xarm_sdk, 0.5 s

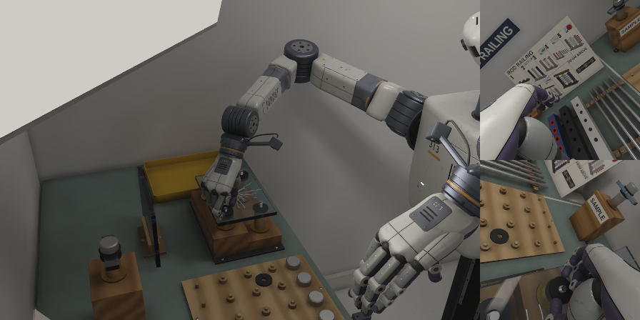R 548 -217 903, 0 0 -100, 69 72 0, 20, tips 17 22 106, 17 70 108, 6 44 70, -10 40 63, -21 39 57. L 460 306 1137, 0 0 -100, -100 0 0, 96, tips 15 12 123, 21 -106 124, 4 -106 125, -13 -107 122, -28 -104 102. Base. Camera 798 692 1596, -26 -83 -50, -96 30 0
right.set_servo_cartesian([547.7, -216.6, 902.9, -180.0, -0.2, 136.2])
right.set_gripper_position(178)
right.move_thumb(16.8, 21.8, 106.2)
right.move_index(16.8, 70.0, 107.7)
right.move_middle(6.0, 43.7, 70.5)
right.move_ring(-10.0, 40.1, 62.6)
right.move_little(-21.4, 39.3, 56.7)
left.set_servo_cartesian([459.7, 305.7, 1136.8, 180.0, 0.0, -90.0])
left.set_gripper_position(850)
left.move_thumb(15.1, 12.0, 123.1)
left.move_index(21.1, -105.7, 124.2)
left.move_middle(4.0, -106.2, 125.3)
left.move_ring(-12.5, -106.9, 121.5)
left.move_little(-28.1, -104.4, 102.2)
base.move(0.0, 0.0, 0.0)

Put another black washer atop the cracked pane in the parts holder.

right.set_servo_cartesian([547.6, -216.6, 925.2, -180.0, -0.1, 136.2])
right.set_gripper_position(148)
right.move_thumb(16.7, 23.4, 105.3)
right.move_index(17.0, 66.8, 107.1)
right.move_middle(6.0, 43.7, 67.0)
right.move_ring(-10.0, 41.1, 59.7)
right.move_little(-21.2, 40.7, 53.9)
left.set_servo_cartesian([459.6, 305.6, 1136.9, 180.0, -0.1, -90.0])
base.move(0.0, 0.1, 0.0)
